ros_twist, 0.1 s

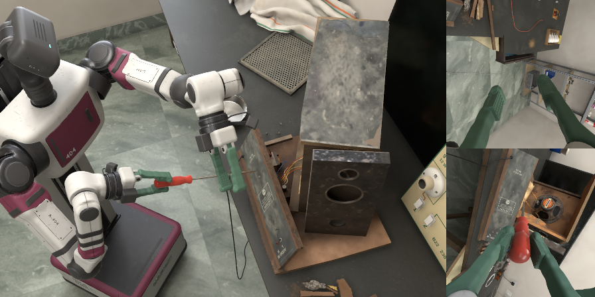R 405 -25 256, 60 67 -44, 25 37 90, 21. L 617 -39 415, 54 -54 -65, 67 -19 72, 48. Camera 933 -522 1349, -33 48 -81, 88 46 -8

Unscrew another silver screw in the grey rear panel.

right_twist: {linear: {x: -0.021, y: 0.042, z: 0.022}, angular: {x: 1.17, y: 1.43, z: -0.82}}
right_gripper: {position: 0.000}
left_twist: {linear: {x: 0.000, y: 0.000, z: 0.000}, angular: {x: 0.00, y: 0.00, z: 0.00}}
left_gripper: {position: 0.048}
